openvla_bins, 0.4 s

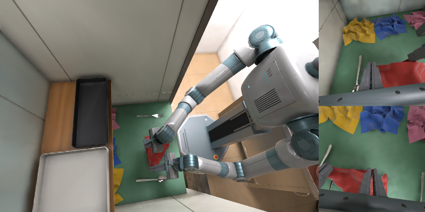R -80 244 960, -43 41 80, -19 -91 37, 7. L -47 368 911, -78 34 53, -14 -91 38, 2. Base. Camera 1850, 12 -40 -91

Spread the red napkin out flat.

129 120 130 126 126 130 11 129 128 126 128 128 128 7 128 128 128
